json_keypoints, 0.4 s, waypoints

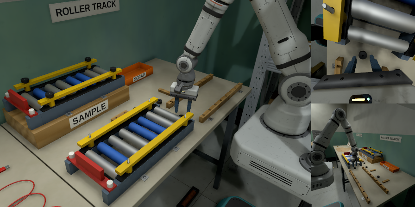R 434 101 47, 0 0 -100, 93 38 0, 40. Base. Camera -51 850 622, 55 -65 -52, -75 -66 2
{"arm": {"points": [434.1, 101.7, 166.7, 406.1, 90.0, 46.7, 461.9, 112.8, 46.6]}, "base": [0.0, 0.0, 0.000]}

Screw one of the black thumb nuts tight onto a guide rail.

{"arm": {"points": [432.4, 102.3, 136.3, 404.6, 90.7, 16.3, 460.3, 113.5, 16.2]}, "base": [0.0, -0.1, 0.001]}
